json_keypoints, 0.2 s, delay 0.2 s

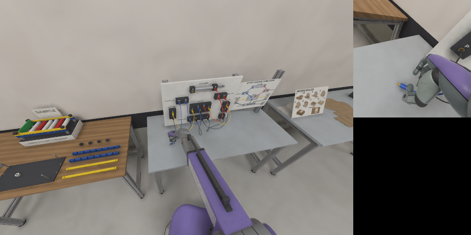R 602 361 68, -10 10 -99, 73 68 0, 12, tips 18 26 104, 18 69 105, 6 36 86, -9 31 78, -19 32 71. Base. Camera 36 190 920, 70 15 -70, 21 -98 0
{"arm": {"points": [613.5, 349.0, 187.1, 590.1, 350.5, 68.4, 613.2, 372.1, 68.3], "thumb": [17.5, 26.0, 104.0], "index": [17.6, 69.3, 105.0], "middle": [6.1, 36.1, 86.5], "ring": [-8.6, 31.4, 78.2], "little": [-18.6, 32.1, 70.5]}, "base": [0.0, 0.0, 0.000]}

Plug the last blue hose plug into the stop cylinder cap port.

{"arm": {"points": [620.3, 350.5, 146.8, 597.0, 349.3, 28.0, 617.7, 373.3, 27.9], "thumb": [17.6, 25.1, 103.9], "index": [17.5, 69.5, 105.0], "middle": [5.8, 35.8, 86.0], "ring": [-8.5, 31.3, 77.9], "little": [-18.1, 32.4, 71.0]}, "base": [-0.2, 0.2, 0.000]}
